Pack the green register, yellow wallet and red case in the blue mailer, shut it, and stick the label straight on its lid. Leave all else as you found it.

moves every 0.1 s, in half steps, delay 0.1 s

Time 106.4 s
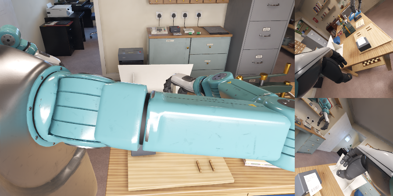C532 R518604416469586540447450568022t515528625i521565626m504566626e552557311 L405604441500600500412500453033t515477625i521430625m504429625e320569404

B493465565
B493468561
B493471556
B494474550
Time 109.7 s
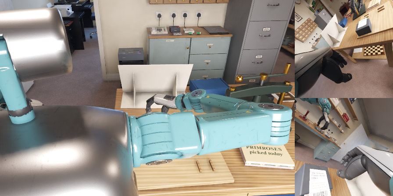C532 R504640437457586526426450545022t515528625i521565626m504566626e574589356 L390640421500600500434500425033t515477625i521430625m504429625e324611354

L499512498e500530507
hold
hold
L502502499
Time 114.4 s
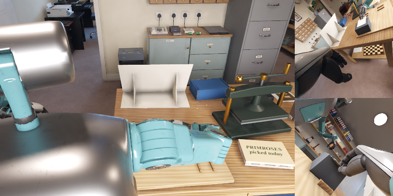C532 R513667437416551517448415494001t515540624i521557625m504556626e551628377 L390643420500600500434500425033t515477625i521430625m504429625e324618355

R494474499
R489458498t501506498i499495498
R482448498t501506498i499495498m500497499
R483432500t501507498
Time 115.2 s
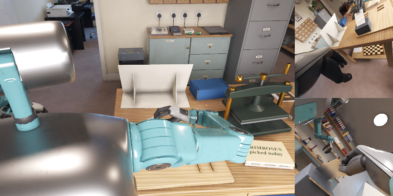C532 R508646437416551517447415495000t515542624i521554625m504554625e563617369 L390643420500600500434500425033t515477625i521430625m504429625e324618355

R445424509501518504500t501512495i499492497m500495498 L485472493498496501500
R430434512503526508500 L475448488497494502500
R420442514503532508500 L464428484495492503500
R414444516503532508500 L460416481495490503500
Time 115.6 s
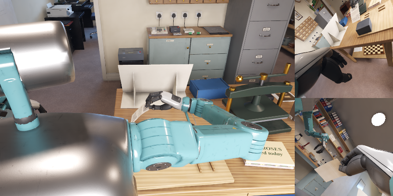C532 R498629439418549528449414500000t515543623i521554625m504553625e569609363 L387637419499600499436499423033t515477625i521430625m504429625e322615355

R412444517503532508500 L459414480495488503500
R410446518503534508500 L457414481495488503500
R410444518503534508500 L459414480495490503500
R412444517503532508500 L462420480494490502500
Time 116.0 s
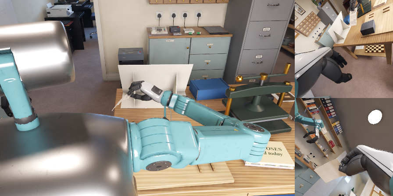C532 R480617443424545547454412511000t515543623i521553625m504553625e568611363 L378619415497600496442495418033t515477625i521430625m504429625e319605355

R412444517503532508500 L464428484495490503500
R410444518503534508500 L473448489497494502500
R412444520503534508500 L484468494498496501500
R416446519505532507500e376584557 L493486497
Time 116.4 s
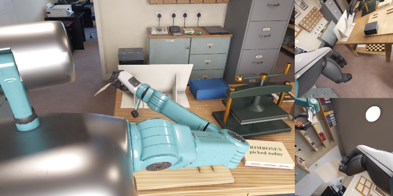C532 R461605448435541564462409519000t515543623i521553625m504553625e557626371 L370604411496600493448492415033t515477625i521430625m504429625e318597356

R423450515505528507500e373568552
R442464511502522506500e398542539
R463478506501514502500e434522524
R483488504501506502500t501510496i500493497m501497498
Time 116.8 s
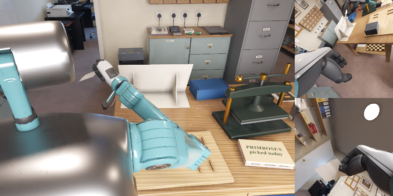C532 R446595451448537577471408524000t515543623i521553625m504553625e534639381 L369602411495600492449491415033t515477625i521430625m504429625e318596356

R494496502t500507497i500495498
Rm501497499
hold
hold
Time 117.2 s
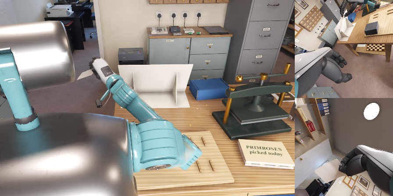C532 R444594452449536578472407525000t515542623i521553624m504553625e529641383 L370602411495600492448491415033t515477625i521430625m504429625e318596356

B501502496
B502505490
B503509482
B503513475
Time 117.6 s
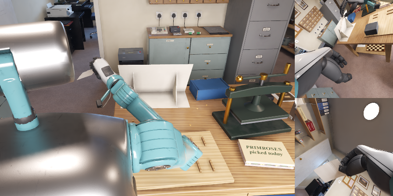C532 R445594452450536579472407525000t515542623i521553624m505553625e529641382 L370602412495600493447491415033t515477625i521430625m504429625e317596358

B505517468
B506520461
B507523455
B508526449
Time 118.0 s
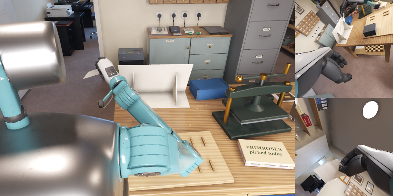C532 R451594452458536583475407527000t515542623i521553624m505553625e529641374 L373602419495600493440491421033t515477625i521430625m504429625e315596371

B510529443
B511532438
B512534434
B512536430
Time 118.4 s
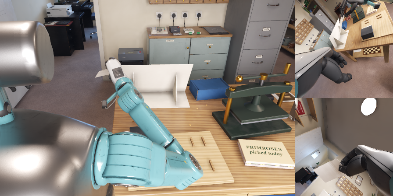C532 R462594452473536589480407531000t515542623i521553624m505553625e525641362 L379602433493600494427491432033t515477625i521430625m504429625e314596395

B513538426
B514539422
B515540420
B515542418
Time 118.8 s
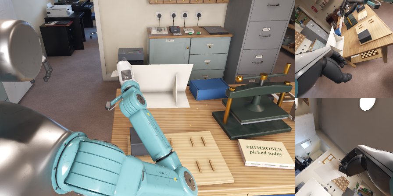C532 R476594448493536593487407535000t515542623i521553624m505553625e518641346 L391602448492600496414491450033t515477625i521430625m504429625e319596426

B515542417
Rt501508498 B515542417
B515542417
B515542418
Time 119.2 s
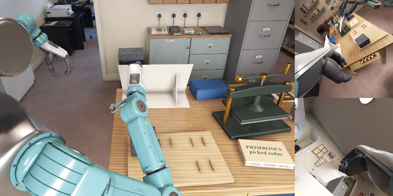C532 R491594441517536592497407537000t515542623i521553624m505553625e506641332 L409602462491600498404491473033t515477625i521430625m504429625e333596458

B514541419
B514540421
B514538424
B513536428
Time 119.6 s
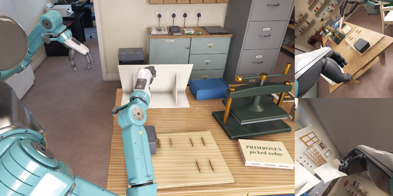C532 R503594430539536585506407537000t515542624i521553625m505553625e490641321 L428602471491600500400491498033t515477625i521430625m504429625e355596486

B512535431
L499500498 B511533436
B510530441
B509527446
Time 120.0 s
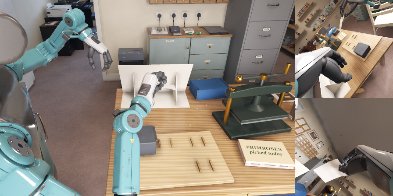C532 R511594418556536575514407535000t515542624i521553625m505553625e475641314 L447602474491600502402491519033t515477625i521430625m504429625e378596504

B508525452
B506522458
B505518465
B504514472
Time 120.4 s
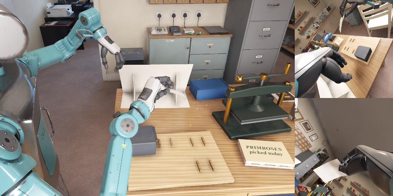C532 R515594410566536565519407532000t515542624i521553625m505553625e464641312 L460602474491600503406491533033t515477625i521430625m504429625e396596514

B504511479
B502507486
B501503493
B500502498
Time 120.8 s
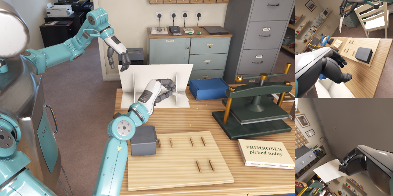C532 R517594405571536561521407531000t515542624i521553625m505553625e459641312 L466602474492600504409491540033t515477625i521430625m504429625e405596518

B500505498
B500510496
B499516493
B499521491
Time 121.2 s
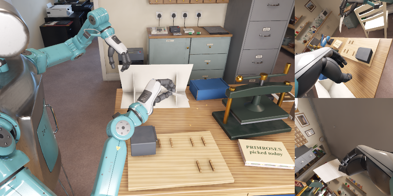C532 R516594406571536560521407531000t515542624i521553625m505553625e458641313 L466602475492600504409491541033t515477625i521430625m504429625e405596520

B499525489
B499529488
B499534486
B499539484
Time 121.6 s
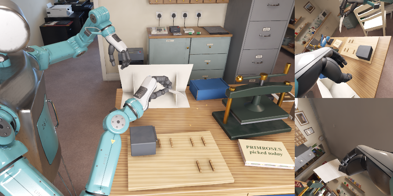C532 R513594412573536558522407530000t515542624i521553625m505553625e452641320 L465602482492600504410491543033t515477625i521430625m504429625e406596529

B499543482
B499546480
B499549478
B499553477
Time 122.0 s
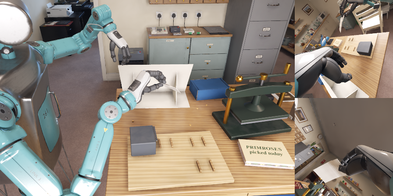C532 R509594422576536554524407529000t515542624i521553625m505553625e443641334 L465602495492600504413491548033t515477625i521430625m504429625e409596545

B499557476
Rt501509497i500496499 B499560474
B499563473
B499565472
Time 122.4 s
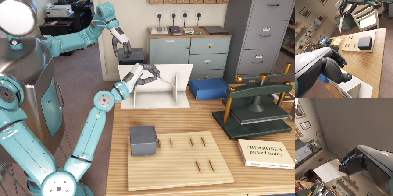C532 R504594436580536548526407527000t515542624i521554625m505553625e432641353 L466602512493600505417491555033t515477625i521430625m504429625e413596566

B499567471
B500569470
B500571470
B499573469
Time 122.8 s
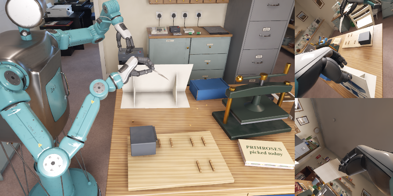C532 R500594452584536541528407525000t515542624i521554625m505553625e421641376 L469602531493600506422491562033t515477625i521430625m504429625e421596590

B499574469
B499574468
B499574468
B499574468
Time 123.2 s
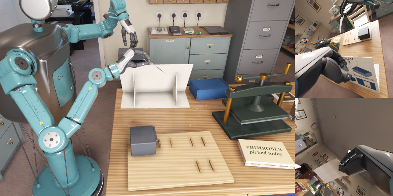C532 R497594471587536532530407522000t515542624i521554625m505553625e411641403 L473602553494600506428491569033t515477625i521430625m504429625e432596616

B499574469
B499574469
B499573469
B499571469
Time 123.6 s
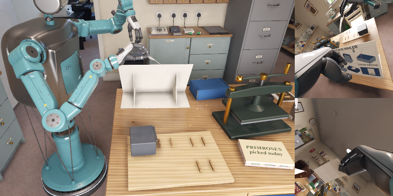C532 R496594491590536524532407519000t515542624i521554625m505553625e404641431 L480602574494600507435491576033t515477625i521430625m504429625e445596641

B499569470
B499568471
B499566472
B499563473
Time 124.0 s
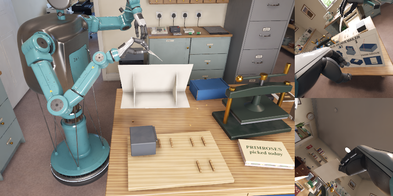C532 R497594509592536515534407516000t515542624i521554625m505553625e400641458 L489602594495600507442491581033t515477625i521430625m504429625e460596663

B499561474
B499558475
B499554476
B499551478
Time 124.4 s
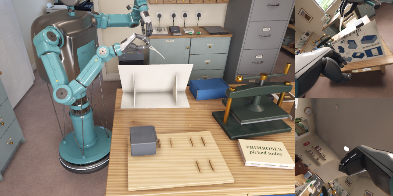C532 R499594525593536508535407513000t515542624i521554625m505553625e398641482 L498602610495600508449491586033t515477625i521430625m504429625e474596681

B499547480
B499543482
B499539483
B499535485
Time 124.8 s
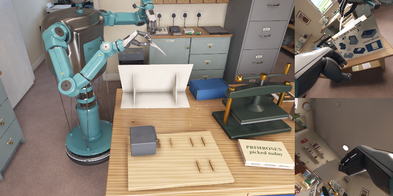C532 R502594537593536502536407511000t515542624i521554625m505553625e398641501 L506602622496600508455491589033t515477625i521430625m504429625e487596695

B499531487
B499526489
B500521491
B500516493
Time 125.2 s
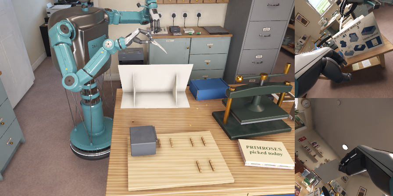C532 R504594545593536498536407509000t515542624i521554625m505553625e398641513 L511602630496600508458491590033t515477625i521430625m504429625e495596703

B500512495
B499507497
B500503498
B501503497
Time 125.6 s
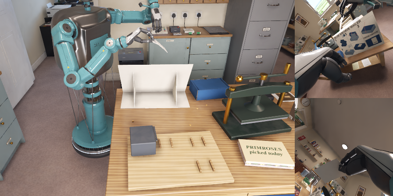C532 R505594548593536497536407509000t515542624i521554625m505553625e399641518 L514602633496600508460491591033t515477625i521430625m504429625e499596707

B503508495
B506513491
B508518487
B510523484
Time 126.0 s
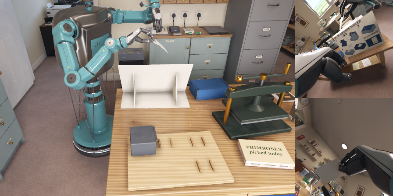C532 R506594548593536495536407508000t515542624i521554625m505553625e400641520 L516602633497600508461491592033t515477625i521430625m504429625e503596707

B512528481
B514532478
B516536474
B518540471
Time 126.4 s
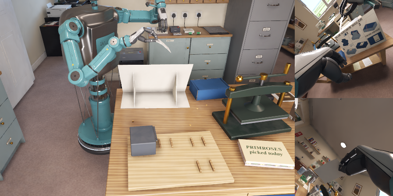C532 R511594550593536490537407506000t515542624i521554625m505553625e403641527 L526602633497600508466491594033t515477625i521430625m504429625e517596708

Rt501508497i499494498m499498499 B520544469
B522548466
B524551464
B525554461
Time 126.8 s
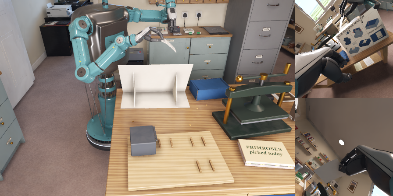C532 R519594551591536481537407503000t515542624i521554625m504554625e410641539 L542602633498600509476491597033t515477625i521430625m504429625e540596709

B527556459
B528559458
B529561457
B530563455
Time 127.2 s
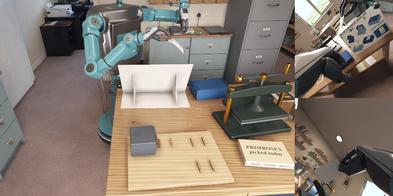C532 R530594552588536470537407498000t515542624i521553625m504554625e421641554 L563602631499600509488491599033t515477625i521430625m504429625e571596706

B530564453
B531565453
B532566452
B532567452
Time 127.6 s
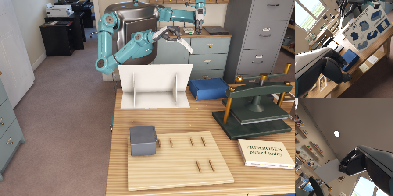C532 R543594551583536458536407493000t515542624i521553625m504554625e435641568 L587602625500600509502491600033t515477625i521430625m504429625e605596698

B531567452
B531566452
B531565453
B531565454
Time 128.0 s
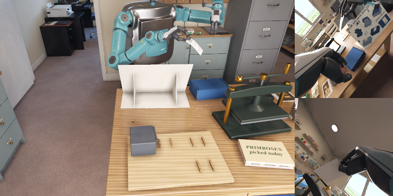C532 R557594549576536446535407487000t515542624i521553625m504554625e452641582 L611602615501600509516491598033t515477625i521430625m504429625e639596685

B530564455
B529562455
B528559457
B527557459
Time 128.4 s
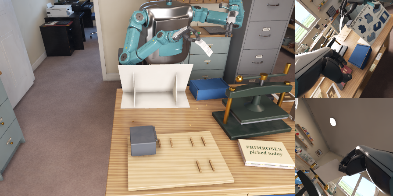C532 R569594545568536436533407483000t515542624i521553625m504554625e469641592 L632602603503600509530491595033t515477625i521430625m504429625e669596668

B526554461
B524551463
B522548465
B520545468
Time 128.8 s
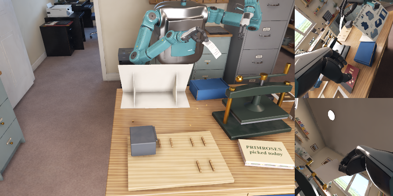C532 R579594539560536428531407479000t515542624i521553625m504554625e485641598 L648602589504600508541491591033t515477625i521430625m504429625e693596650

B519541471
B517537474
B515533476
B512529479
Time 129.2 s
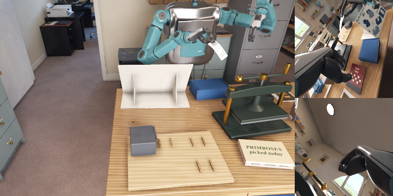C532 R586594535553536423529407476000t515542624i521553625m504554625e498641602 L659602578504600508549491587033t515477625i521430625m504429625e709596634

B510524483
B508519487
B507514490
B504509493
